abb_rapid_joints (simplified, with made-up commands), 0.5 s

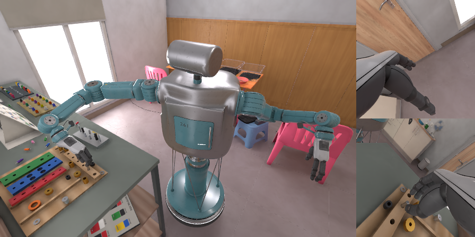R joints 90 81 -84 84 133 -78 -86, 449 -424 73, 2 12 -99, 15 98 13, 24, tips 16 27 124, 23 66 125, 7 66 125. L joints -42 19 88 124 90 -88 -37, 145 541 51, 0 0 -100, -100 0 0, 96, tips 15 12 123, 21 -106 124, 4 -106 125. Torso joints 218. Base. Camera 832 165 676, -78 -28 -56, -33 94 -1
T_ROB_R: MoveAbsJ [90.1,81.4,-84.1,83.5,133.3,-78.1,-86.3], v10, fine, tool0;
T_ROB_R: g_MoveTo 24.3;
T_ROB_R: Set_thumb [15.5,26.8,123.9];
T_ROB_R: Set_index [23.4,66.2,125.3];
T_ROB_R: Set_middle [6.5,66.1,125.0];
T_ROB_L: MoveAbsJ [-42.2,18.6,88.2,124.1,89.8,-87.6,-37.4], v10, fine, tool0;
T_ROB_L: g_MoveTo 96.0;
T_ROB_L: Set_thumb [15.2,12.0,123.1];
T_ROB_L: Set_index [21.2,-105.7,124.2];
T_ROB_L: Set_middle [4.1,-106.2,125.3];
Set_torso [217.8];
Set_base [0.0,0.0,0.0];

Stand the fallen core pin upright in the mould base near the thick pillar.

T_ROB_R: MoveAbsJ [86.6,80.6,-85.0,82.4,134.1,-75.1,-89.8], v60, fine, tool0;
T_ROB_R: g_MoveTo 16.5;
T_ROB_R: Set_thumb [15.6,30.2,123.6];
T_ROB_R: Set_index [23.7,64.1,124.9];
T_ROB_R: Set_middle [6.5,64.5,124.7];
